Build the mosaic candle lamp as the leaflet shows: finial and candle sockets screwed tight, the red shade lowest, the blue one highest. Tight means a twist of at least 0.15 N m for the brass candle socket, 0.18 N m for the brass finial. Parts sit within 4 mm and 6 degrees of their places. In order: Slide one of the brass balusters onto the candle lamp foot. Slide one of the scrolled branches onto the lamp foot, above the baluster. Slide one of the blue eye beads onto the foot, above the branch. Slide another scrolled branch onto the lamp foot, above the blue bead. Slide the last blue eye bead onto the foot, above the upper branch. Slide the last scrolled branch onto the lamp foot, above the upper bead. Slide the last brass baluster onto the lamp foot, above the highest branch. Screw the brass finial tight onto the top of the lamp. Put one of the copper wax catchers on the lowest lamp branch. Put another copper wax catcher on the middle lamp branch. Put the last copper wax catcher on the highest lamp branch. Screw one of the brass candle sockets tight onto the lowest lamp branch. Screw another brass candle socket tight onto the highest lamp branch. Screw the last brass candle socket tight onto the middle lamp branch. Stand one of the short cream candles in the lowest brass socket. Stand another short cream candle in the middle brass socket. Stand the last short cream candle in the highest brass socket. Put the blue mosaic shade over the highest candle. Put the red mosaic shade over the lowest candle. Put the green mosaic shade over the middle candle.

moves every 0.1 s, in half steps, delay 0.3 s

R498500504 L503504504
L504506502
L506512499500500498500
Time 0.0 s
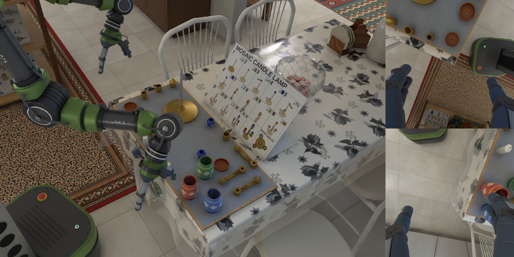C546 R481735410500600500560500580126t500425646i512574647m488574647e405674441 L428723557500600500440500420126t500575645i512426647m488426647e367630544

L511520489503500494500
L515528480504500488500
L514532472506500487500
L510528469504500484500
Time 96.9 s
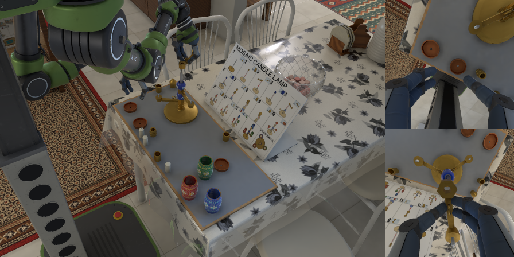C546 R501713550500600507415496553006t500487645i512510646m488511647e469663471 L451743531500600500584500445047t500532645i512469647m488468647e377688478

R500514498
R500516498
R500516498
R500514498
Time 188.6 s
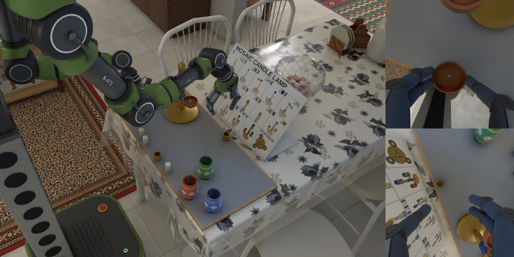C546 R539742509495599488408491461066t500458645i512541647m488541647e464681446 L455757522500600500579500439051t500534645i512465646m488467647e361690502

R509560495496488499500 L502366500500504500500
R502534496500492498500 L500366500500504502500
L502366500500504502500
L502366500500504502500
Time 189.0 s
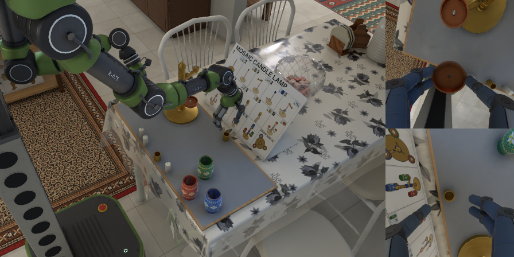C546 R544758507496598482415487449066t500458645i512541647m488541647e471676450 L455734522501600500578500437051t500534645i512466646m488467647e361690502

R498498500500500500500 L506368503500504500500
R498498500 L515370508500504498500
L530376518499502496500
L552388531497500492500
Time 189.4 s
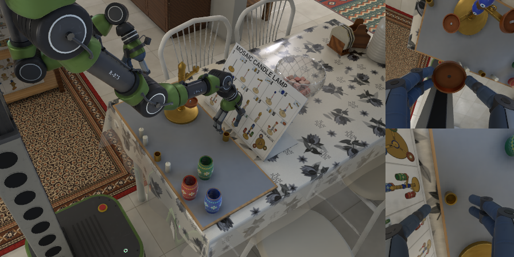C546 R545761506497598482416488447066t500458645i512541647m488541647e472675451 L456710522500600500576500435051t500534645i512466646m488467647e367691505

L571406543497500490500
L590434556499502492500
L601458563
L606478568502504502500
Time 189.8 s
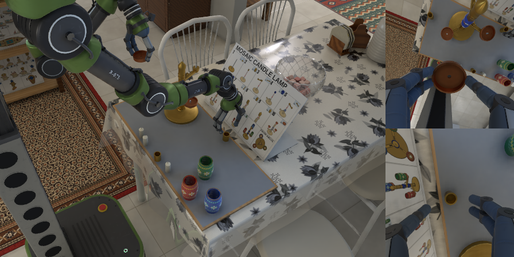C546 R545761507497598482416488447066t500458645i512541647m488541647e472675451 L462689526504600499575496434051t500534645i512466646m488467647e384691511

L610492569503508506500
L610508569503510508500
L606524568503510508500
L597548563501508506500
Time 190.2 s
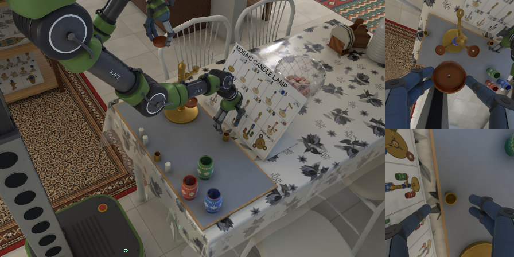C546 R545761507497598482416488447066t500458645i512541647m488541647e472675451 L480682538505600499574496433051t500534645i512466646m488467647e403686521

L582572553502506502500
L560598538
L537616525502504498500
L521622513
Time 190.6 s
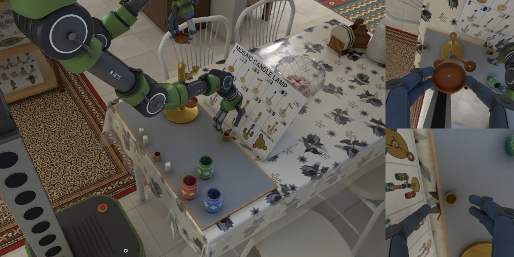C546 R545761507497598482416488447066t500458645i512541647m488541647e472675451 L499688550499600500570500429051t500534645i512466646m488467647e419677529

L509616507
L504596502501502496500
L500572500
L498542498500502498500
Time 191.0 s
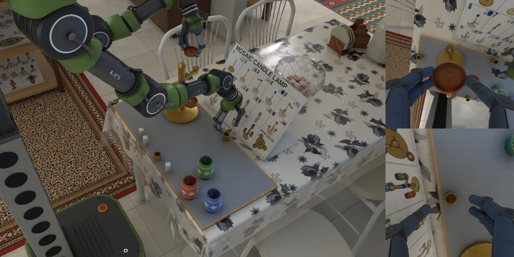C546 R545761507497598482416488447066t500458645i512541647m488541647e472675451 L506707555499600500569501427051t500534645i512466646m488467647e420676530

hold
hold
hold
hold
